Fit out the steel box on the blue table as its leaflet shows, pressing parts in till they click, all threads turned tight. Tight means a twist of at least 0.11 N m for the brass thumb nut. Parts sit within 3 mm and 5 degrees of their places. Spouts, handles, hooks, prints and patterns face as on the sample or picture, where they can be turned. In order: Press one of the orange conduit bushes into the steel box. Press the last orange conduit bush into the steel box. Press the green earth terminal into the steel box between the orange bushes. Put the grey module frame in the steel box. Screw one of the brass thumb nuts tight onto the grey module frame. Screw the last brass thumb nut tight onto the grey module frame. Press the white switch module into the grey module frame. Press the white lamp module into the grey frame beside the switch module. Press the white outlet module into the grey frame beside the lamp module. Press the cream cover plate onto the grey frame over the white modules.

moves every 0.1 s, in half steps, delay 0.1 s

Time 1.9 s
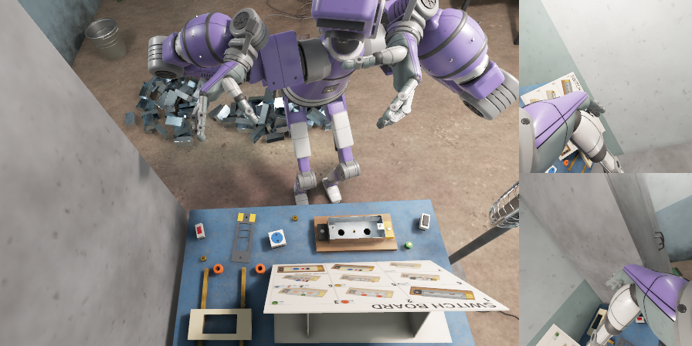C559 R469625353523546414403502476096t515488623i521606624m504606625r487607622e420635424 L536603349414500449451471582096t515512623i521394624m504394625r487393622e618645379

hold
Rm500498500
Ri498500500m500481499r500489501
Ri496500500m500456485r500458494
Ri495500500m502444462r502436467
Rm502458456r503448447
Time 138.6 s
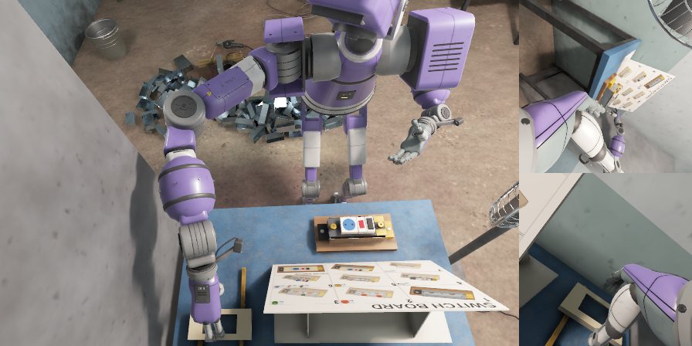C559 R453699270499600495500495400082t514498624i524595625m506595625r490540566e440635371 L587696385437430466534436569096t515512623i521394624m504394625r487393622e618681485

R489530478506500498500e529526467
R495514494
hold
hold
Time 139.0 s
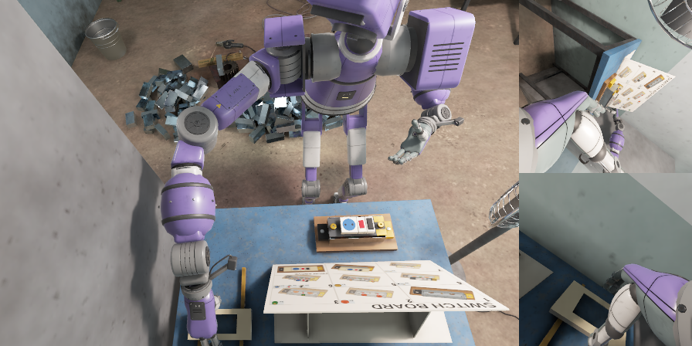C559 R451704266500600499500499400082t514498624i524595625m506595625r490540566e447640363 L587696385437430466534436569096t515512623i521394624m504394625r487393622e618681485

hold
R500518500503500500500
R500534500
R500540500
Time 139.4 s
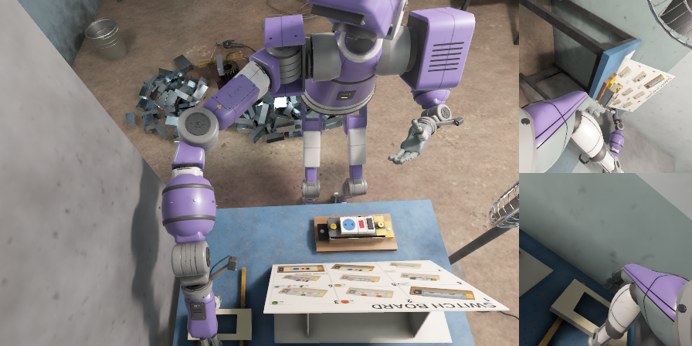C559 R451706266500600501500501400082t514498624i524595625m506595625r490540566e447641363 L587696385437430466534436569096t515512623i521394624m504394625r487393622e618681485

R497534500
R498526501
R501520502
R500510500
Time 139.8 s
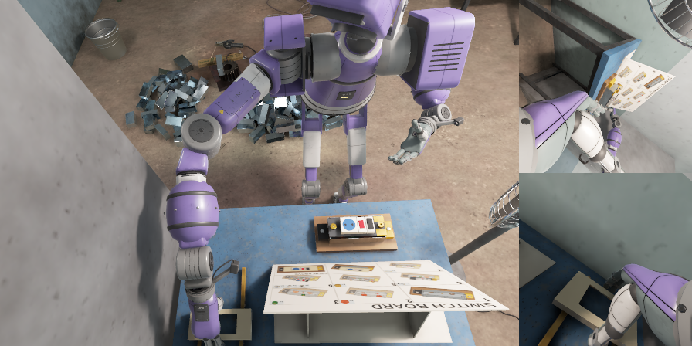C559 R450713266500600501500501400082t514498624i524595625m506595625r490540566e448645362 L587696385437430466534436569096t515512623i521394624m504394625r487393622e618681485

hold
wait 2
R502500499t501505500i500495500m500495500
hold
R500502497t500505500i500495500m500495500
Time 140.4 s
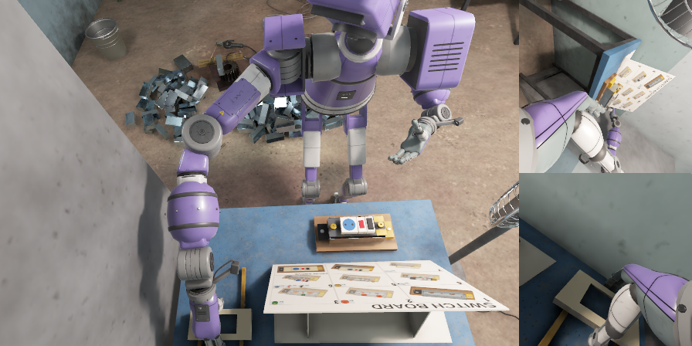C559 R450714266500600500500500400081t515499624i524594625m506594625r490540566e449646362 L587696385437430466534436569096t515512623i521394624m504394625r487393622e618681485

Rt500505500i500495500m500495500
R500500500t500505500i500495500m500495500
Rt500505500i500495500m500495500
Rt500505500i499498500m500498500
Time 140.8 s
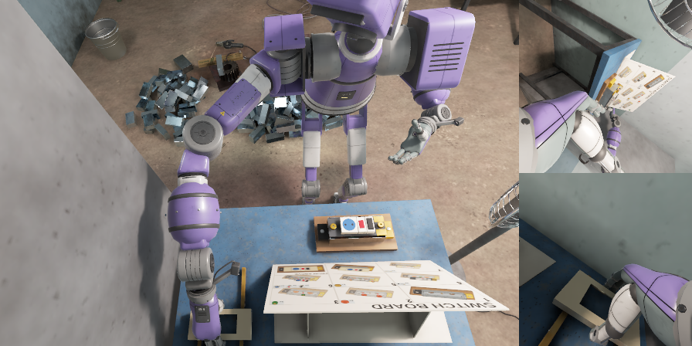C559 R450714266500600501500501400068t515505624i524588625m506588625r490540566e449646361 L587696385437430466534436569096t515512623i521394624m504394625r487393622e618681485

R500496503t501518499i499492500m500493499r500500498
R502476517498502501500t502530497i499486500m500487498r500500497
R501454538494502502500t502534495i499484499m500485497
R504446566491500502500t502534495i499482499m500483497r500500497e437444570
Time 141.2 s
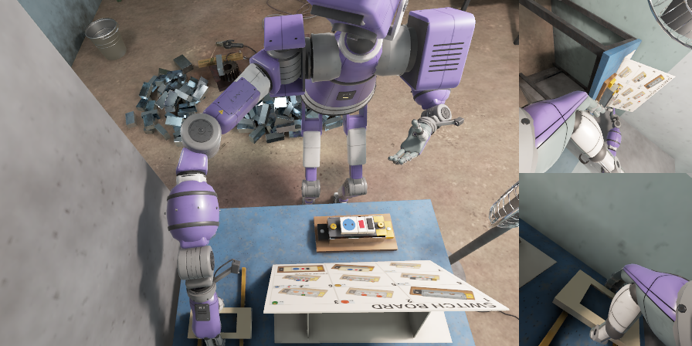C559 R451712267500600500500500400065t515507624i524587625m506587625r490540564e447644363 L587696385437430466534436569096t515512623i521394624m504394625r487393622e618681485

R510452592490500503500r500500497
R522466605488500505500
R533472606487498503500r500501497e437510604
R541476600489498502500
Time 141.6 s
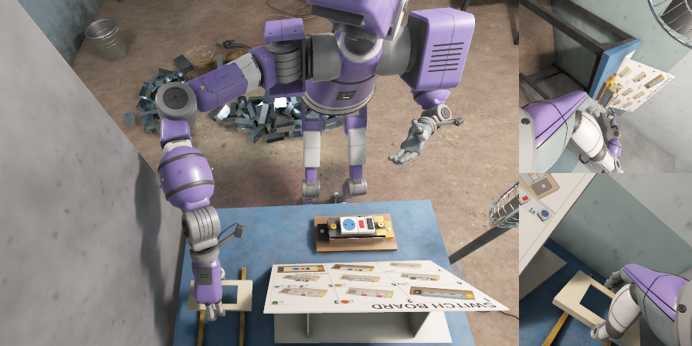C559 R453702285496600492499492400065t515507624i524586626m506586625r490540561e433635382 L587696385437430466534436569096t515512623i521394624m504394625r487393622e618681485

R550478595490500503500
R564480590491500502500r500501497
R573484582494500500500
R582490574497500497500
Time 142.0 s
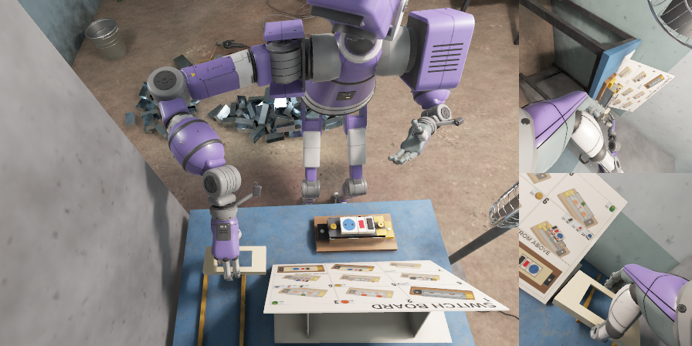C559 R463697305495598483500483402065t515507624i524586626m506586625r490542558e425640399 L587696385437430466534436569096t515512623i521394624m504394625r487393622e618681486

R589492561
R596494550503500497500e511484461
R599494539506498495500e520478441
R601498532508498493500e531476423
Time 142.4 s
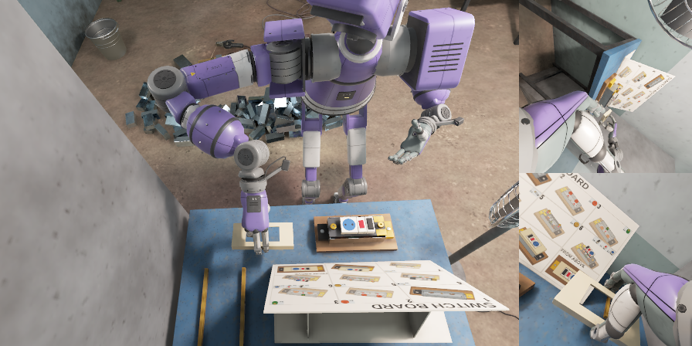C559 R482695318496598481500481402065t515507624i524586626m506586625r490542556e425639398 L587696385437430466534436569096t515512623i521394624m504394625r487393622e618681485

R607498527509500495500e544474407
R608496518509500495500e559472399
R611498513512498495500e575472396
R612498507511498498500
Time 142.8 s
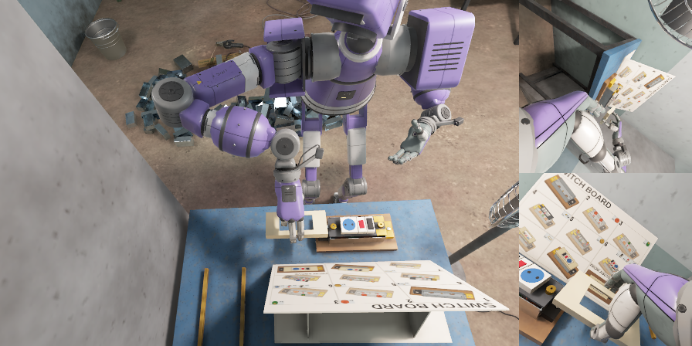C559 R505694324500599487499487401065t515507624i524586626m506586625r490542556e434634379 L587696385437430466534436569096t515512623i521394624m504394625r487393622e618681485

R610500503513500500500
R608502500511500501500e601488415
R605504497511500501500e605490429
R588504495508500501500e592492447
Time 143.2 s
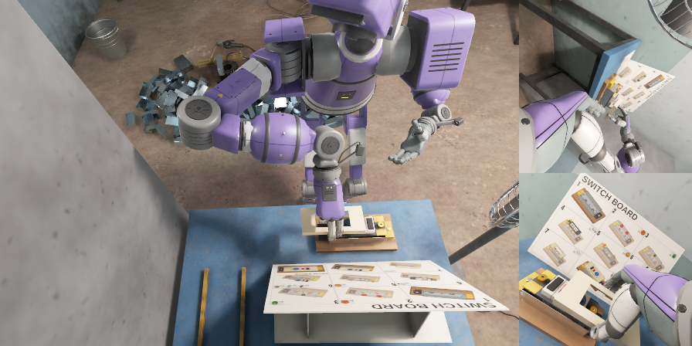C559 R529694326501600495500495400065t515507624i524586626m506586625r490542556e454630359 L587696385437430466534436569096t515512623i521394624m504394625r487393622e618681485

R564504495506498500500e566500467
R534502497e537500484
hold
hold
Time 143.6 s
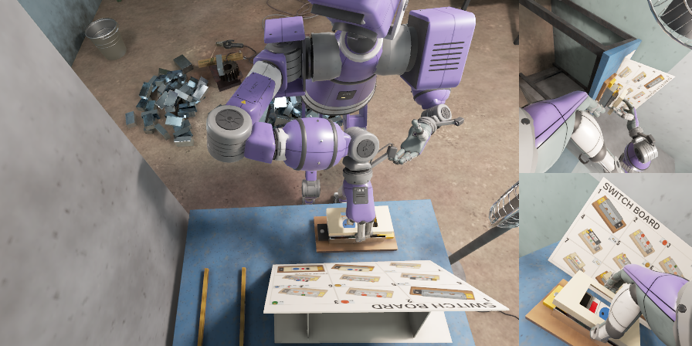C559 R543695325500600500500500400065t515507624i524586626m506586625r490542556e469629350 L587696385437430466534436569096t515512623i521394624m504394625r487393622e618681485

hold
hold
hold
hold
R499514498502502499500
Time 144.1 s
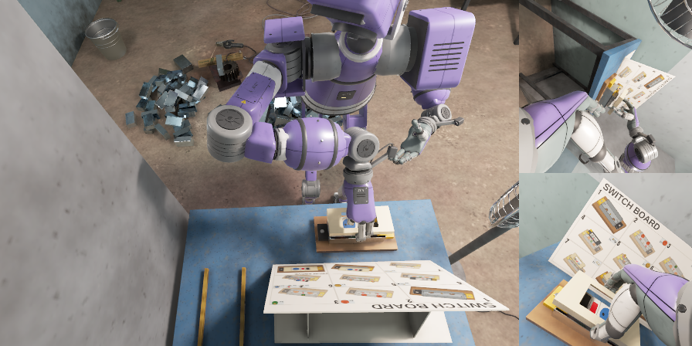C559 R543695325500600500500500400065t515507624i524586626m506586625r490542556e469629350 L587696385437430466534436569096t515512623i521394624m504394625r487393622e618681485

R497528497
R499530498
R498526501
R500520500
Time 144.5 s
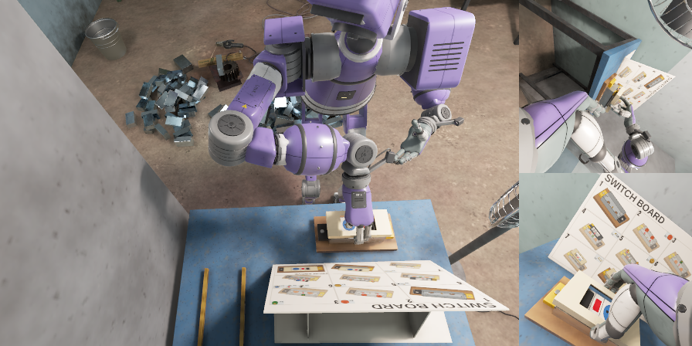C559 R543700325501600501499501400065t515507624i524586626m506586625r490542556e469632350 L587696385437430466534436569096t515512623i521394624m504394625r487393622e618681485

R500516500
hold
hold
hold
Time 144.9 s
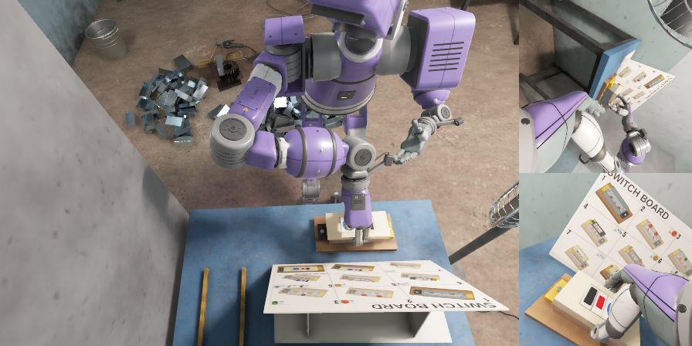C559 R543703325501600501500501400065t515507624i524586626m506586625r490542556e469634350 L587696385437430466534436569096t515512623i521394624m504394625r487393622e618681485

R500502500t503543490i498477497m499479495r500501500
R500508500t504546489i498476497m499477495
R500514500
R500518500t504546488
R500524500
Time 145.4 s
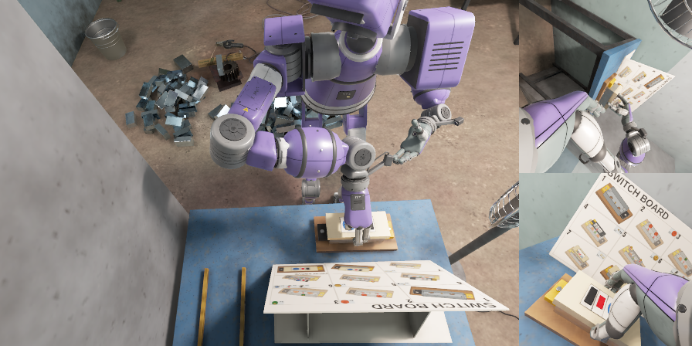C559 R543704325501600500500500400064t515507625i524586625m506586625r490543556e469635349 L587696385437430466534436569096t515512623i521394624m504394625r487393622e618681485

R497526500
R497530500
R498532501
R498532501
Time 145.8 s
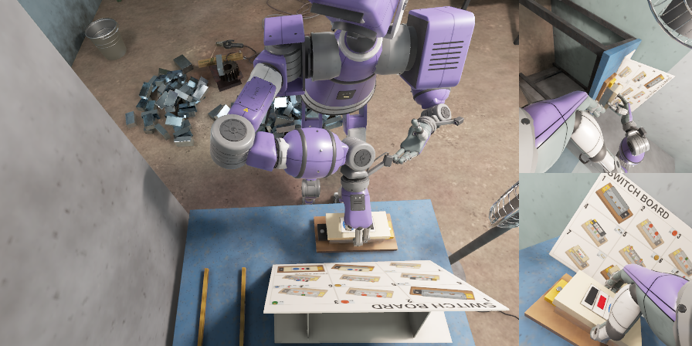C559 R543704325501600500499500400064t514507624i524585625m506585625r490543556e469636349 L587696385437430466534436569096t515512623i521394624m504394625r487393622e618681485

R498534501
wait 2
R500500497t502525498i499488500m500489499
R500500500t501500500i500499500m500499500
Rt500499500i500501500m500501500
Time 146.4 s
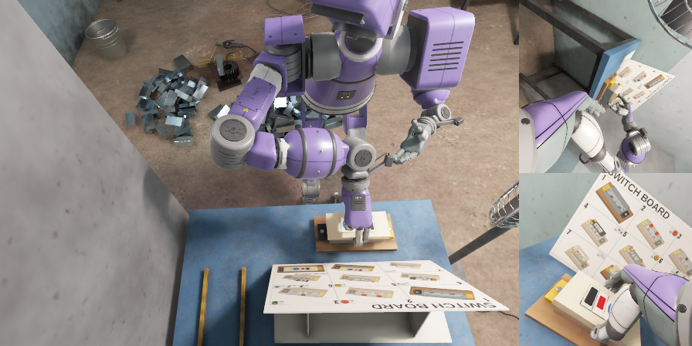C559 R543704324501600501499501400065t514506624i524585626m506585625r490543556e469635349 L587696385437430466534436569096t515512623i521394624m504394625r487393622e618681485

R501500502t500499500i500502500m500502500
R500488500t500499500i500502500m500502500
R500472500499500498500t500498500i500502500m500502500
R504448502488500492500t500493500i500508500m500508500r500499504
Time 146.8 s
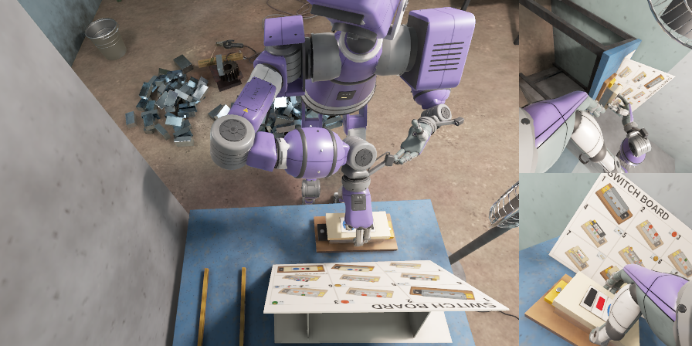C559 R543702324501600501499501400070t514503624i524588625m506588625r490543556e469635349 L587696385437430466534436569096t515512623i521394624m504394625r487393622e618681485

R510432505475500487500t500490500i500513500m500513500r500498506e492470509
R512436505464500483500t501489500i500513500m501514500r500497507e492478507
R515448505458500478500t501494500i500506500m501507500r500499505e495496504 Le500500500
R516454507452500475500r500499504e500510497 Le500498500
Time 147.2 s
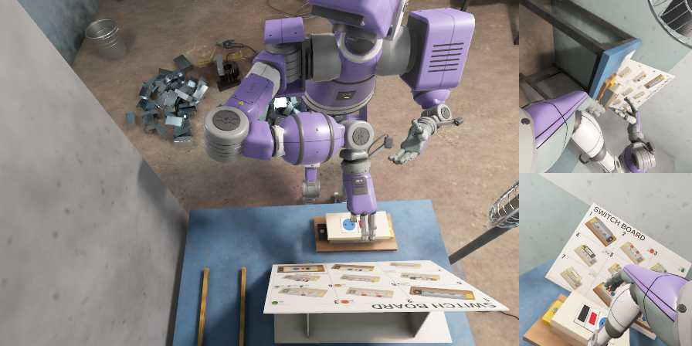C559 R546689325511597480499480402096t515492624i524602625m506602625r490540563e467630351 L587696385437430466534436569096t515512623i521394624m504394625r487393622e618681486

R516458507454500477500t500501500e508514493 Le500498500
R516464507460500479500e512518492
R514472504469500482500e512516492
R507486502481500490500e510508494
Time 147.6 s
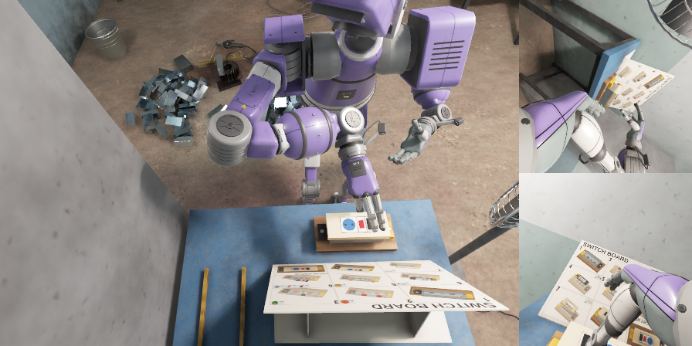C559 R550679325527583452493452413095t515492624i524602626m507602625r490540566e468633350 L587696385437430466534436569096t515512623i521394624m504394625r487393622e618681485

R504496502492500497500
R501496502
R500498500499500498500
hold
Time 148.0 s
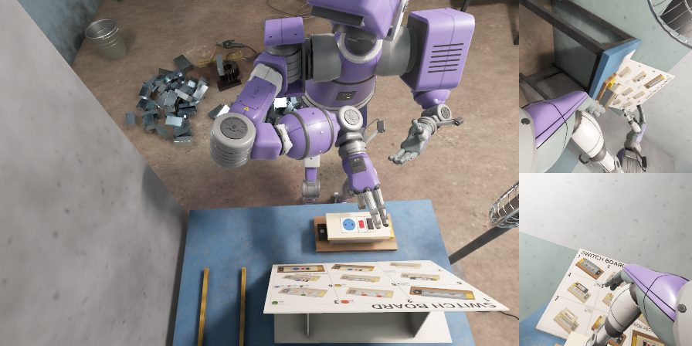C559 R550678325529579446491446416095t515492624i524602626m507602625r490540566e470634349 L587696385437430466534436569096t515512623i521394624m504394625r487393622e618681486

hold
R500500500
hold
hold
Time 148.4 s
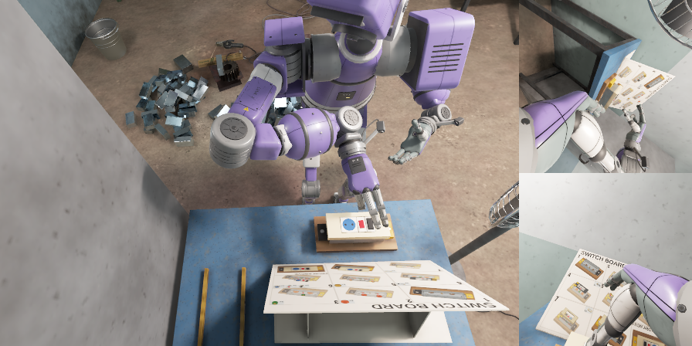C559 R550678325530579446491446416095t515492624i524602626m507602625r490540566e469634349 L587696385437430466534436569096t515512623i521394624m504394625r487393622e618681486

hold
hold
hold
hold
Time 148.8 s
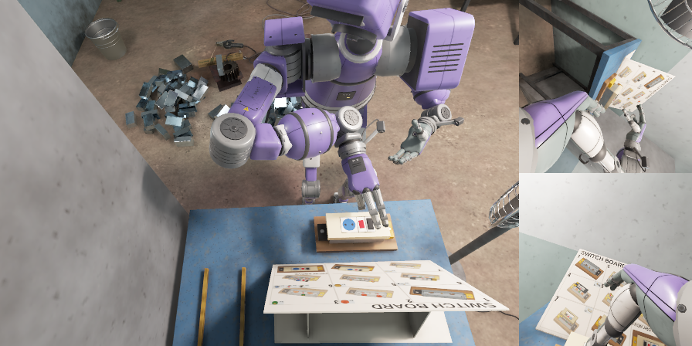C559 R550678325530579446491446416095t515492624i524602626m507602625r490540566e469634349 L587696385437430466534436569096t515512623i521394624m504394625r487393622e618681486

done
